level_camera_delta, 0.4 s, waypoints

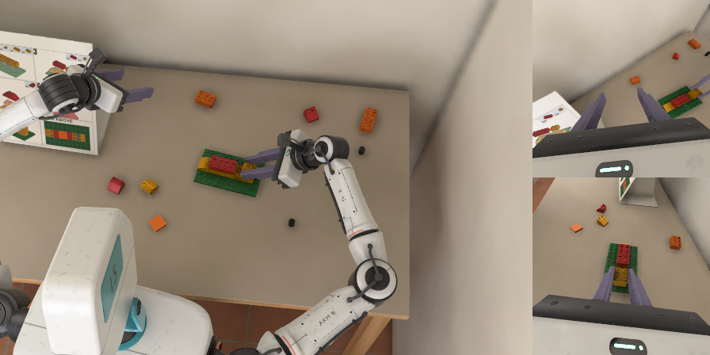R -7 1461 747, -69 70 18, 26 1 96, 30. L -273 1297 876, 40 72 58, 83 -1 -56, 74. Base. Camera 1520, 2 90 44, 100 -2 0

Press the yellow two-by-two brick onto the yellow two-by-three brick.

R498506502500500500470 L500500500 B500500500
